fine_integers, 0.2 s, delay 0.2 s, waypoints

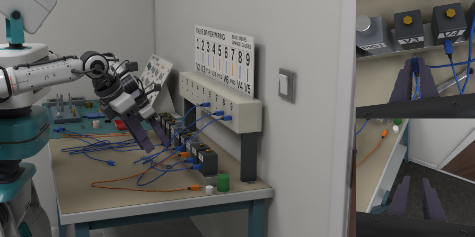R 512 -372 220, 44 24 -86, 49 -87 0, 23. L 534 193 63, 49 15 -86, 29 -96 0, 13. Base. Camera 635 -1699 626, -3 97 -24, 100 2 -2
51224,-37205,22045,-28193,-7352,-7609,2289,53423,19304,6271,-29251,-4313,-8016,1295,0,0,0

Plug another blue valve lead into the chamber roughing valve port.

51199,-37232,22024,-28187,-7358,-7613,2289,54273,19641,6305,-29246,-4304,-8125,0,0,-1,6
